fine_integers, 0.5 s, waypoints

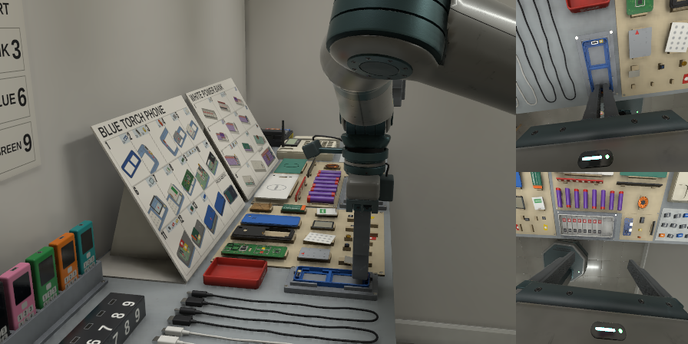R 451 -435 233, 0 0 -100, 0 -100 0, 128. L 457 169 30, 0 0 -100, 10 -99 0, 8. Base. Camera 358 997 412, 30 -92 -26, -95 -31 -1
45111,-43480,23349,-31399,-6,35,12800,45706,16882,2960,-31361,-1594,-27,760,0,0,0

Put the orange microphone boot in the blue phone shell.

45101,-43467,23358,-31389,-6,37,12800,45710,16872,2260,-31359,-1593,-27,800,0,-6,-3
